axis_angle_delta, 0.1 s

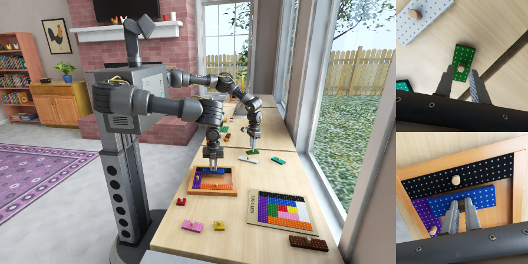R 404 52 778, 0 0 -100, 99 13 0, 12. L 610 375 774, 0 0 -100, -43 90 0, 28. Base. Camera 580 -910 1382, -24 90 -37, 97 24 -4

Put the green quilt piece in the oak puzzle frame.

right position: -0.1 0.0 -0.1; rotation: 0.89 -0.08 -0.46 0.2; gripper: 0.0
left position: 0.0 0.1 -0.1; rotation: 0.36 -0.85 -0.40 0.4
base: 0.0 0.0 0.0
